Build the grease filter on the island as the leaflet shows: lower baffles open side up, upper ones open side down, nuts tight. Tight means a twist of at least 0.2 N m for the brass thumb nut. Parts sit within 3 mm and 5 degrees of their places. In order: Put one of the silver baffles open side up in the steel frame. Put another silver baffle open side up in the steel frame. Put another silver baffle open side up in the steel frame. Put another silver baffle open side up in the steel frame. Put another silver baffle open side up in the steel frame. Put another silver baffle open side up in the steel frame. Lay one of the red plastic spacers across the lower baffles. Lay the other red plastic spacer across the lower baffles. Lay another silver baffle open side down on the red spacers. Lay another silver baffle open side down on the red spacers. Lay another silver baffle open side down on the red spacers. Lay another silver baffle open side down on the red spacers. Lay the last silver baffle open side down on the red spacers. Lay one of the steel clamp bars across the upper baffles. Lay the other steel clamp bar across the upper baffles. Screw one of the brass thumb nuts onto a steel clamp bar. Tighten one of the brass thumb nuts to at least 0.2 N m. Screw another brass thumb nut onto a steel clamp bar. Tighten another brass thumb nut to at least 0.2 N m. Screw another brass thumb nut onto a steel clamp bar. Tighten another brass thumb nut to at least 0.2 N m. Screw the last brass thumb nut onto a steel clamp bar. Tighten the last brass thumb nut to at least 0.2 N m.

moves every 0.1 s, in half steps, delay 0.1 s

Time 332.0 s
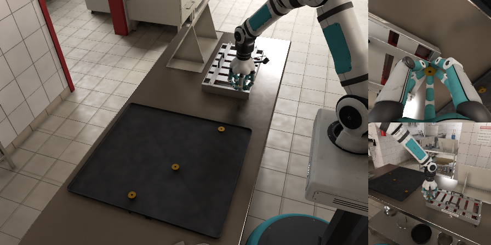C544 R552714529500600500415500448021t500481646i518494646m511515646r490514645l483494646e587582464

R502498496500606500500
R502498496500606500500
R502498496500606500500
R502500496499606502500
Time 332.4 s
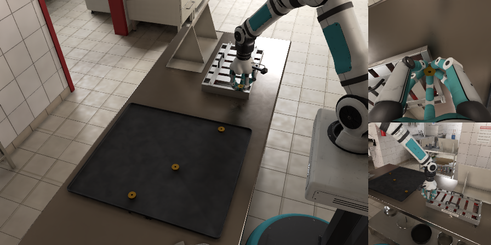C544 R552714530500600500403500524021t500481646i517494646m511515646r490514646l483494646e587582464

R502498496499606502500
R502498496500608500500
R502498496500606500500
R502498496500606500500
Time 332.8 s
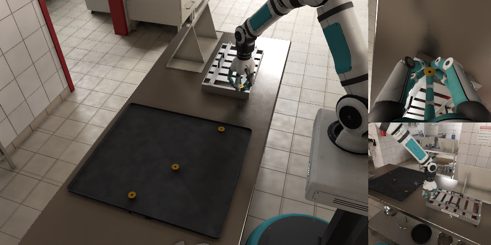C544 R552714530500600500449500586021t500481646i517494646m511515646r490514646l483494646e587582464

R501498498500606500500
R499498497500606500500
R499498497500606500500
R499498497500606500500
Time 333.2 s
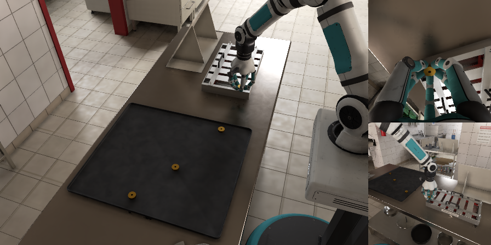C544 R552714529500600500525500597021t500481646i517494646m511515646r490515646l483494646e587582464

R501498498500606500500
R501498498502606501500t501510495m493487492r505489493l513503493
R501498498502606501500
R501498498500606500500
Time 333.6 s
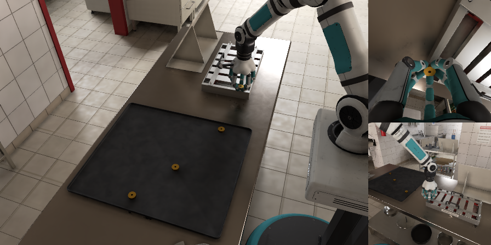C544 R552714529500600500586500550021t500481646i518494646m511515646r490514645l483494646e587582464

R501498498500608500500
R501498498502608501500
R501498498502606501500t501509495i486505492m493488493r506490495l512503494
R501498498500606500500t500504498i493502497m497494497r503495498l506502498
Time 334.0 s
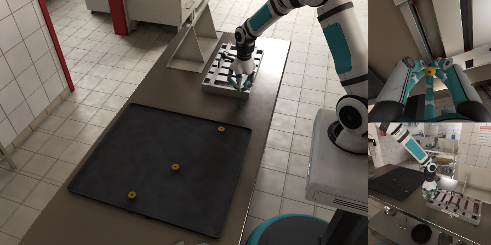C544 R552714529500600500599500483021t500481646i518495646m511515646r490514645l483494646e587582464

R501498498500606500500t500499500i499500500m500499500r500499500l500501500
R501498498500558500500i501500500m500501500r500500499l499500500
R501500498500474500500m500501500r499500500
R501500498500416500500t500500499i501500499m500501499r499501499l499499499
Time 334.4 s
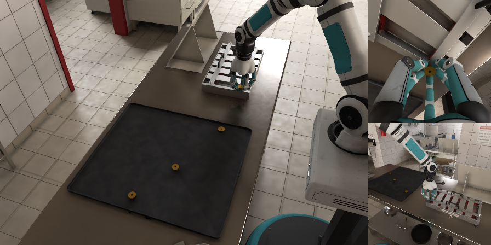C544 R552714529500600500582500442024t500480646i519494647m512517646r489515646l481493647e587582464

R501498498500396500500t500498499i501499499m501501499
R503498499500392500500t500498500i501498499m502501499r499502499l498499499
R503498499500392500500
R503498499500394500500l499500500
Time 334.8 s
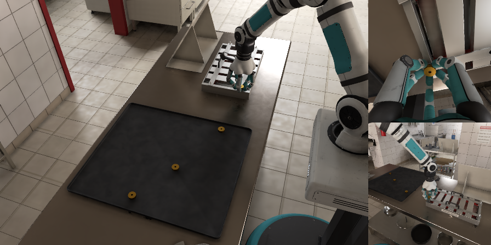C544 R552714529500600500599500517028t500478646i521493646m513518645r488517645l480492645e587582464

R501498498500394500500t500499501i502500501m500500501r499501501l498500501
R501498498500394500500m500501501r499502501
R501498498499394502500t500499500l498500501
R501498498499394502500t500499500r499501501
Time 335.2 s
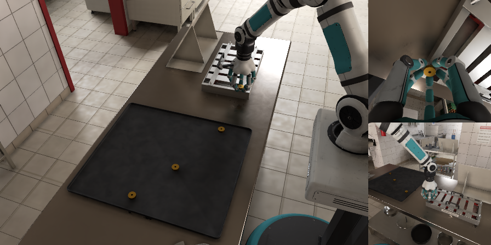C544 R552714529500600500557500582030t500477647i522493647m513519646r487518646l478492646e587582464

R503498499500394500500m501501501r499501501
R503498499500392500500
R501498498500392500500
R501498498500394500500
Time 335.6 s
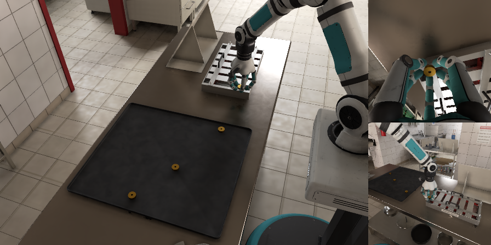C544 R552714529500600500491500600032t500476646i522493647m514519647r486519647l478493647e587582464

R501498498500394500500
R501498498500394500500
R501498498502394501500
R501498498502394501500
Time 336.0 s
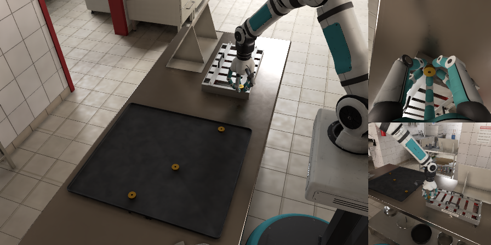C544 R552714529500600500417500556032t500476646i522493647m514519647r486519647l478493647e587582464

R503498499500394500500
R503498499500394500500
R501498498500394500500
R501498498500394500500
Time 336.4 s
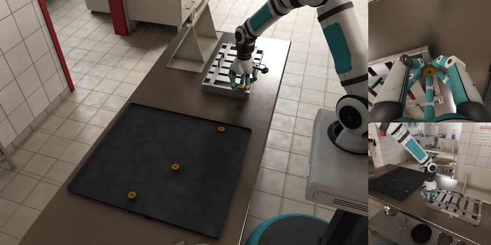C544 R552714529500600500401500490032t500476646i522493647m514519647r486519647l478493647e587582464

R501498498500392500500
R501498498502392501500
R501498498502394501500
R501498498500394500500
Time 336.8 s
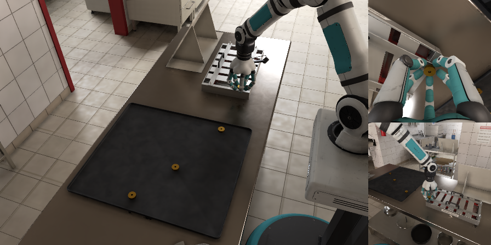C544 R552714529499600500438500422032t500476646i522493647m514519647r486519647l478493647e587582464

R503498499500394500500t500502500i498500500m498498500r502498500l502501500
R503498499500394500500t500505500i495501500m497496500r503496500l505502500
R501498498502404501500m497495500
R501498498502442501500t500505500i495502500m497495500r503496500l505502500
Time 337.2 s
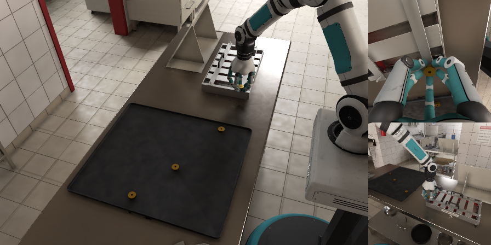C544 R552714529500600500519500402025t500480647i519494647m512517647r488517647l481494647e587582464

R502498496500480500500t500501499i497501498m498497498r502498498l503501498
Rt500505497i491502495m495493495r505494496l508503495
Rt500507496i489502493m493491493r506492494l511504493
R501498498500510500500i490502495m494492495
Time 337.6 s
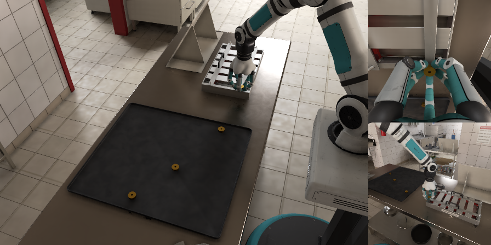C544 R552714529500600500528500404022t500481646i518495646m511515646r489515646l482493646e587582464

R501496498500548500500t500506497l510504495
R501496498500586500500r505494496
R501496498500604500500i490503495m493492495r505493496
R501496498500608500500t500508495i487503493m492491493r506491494l512504493
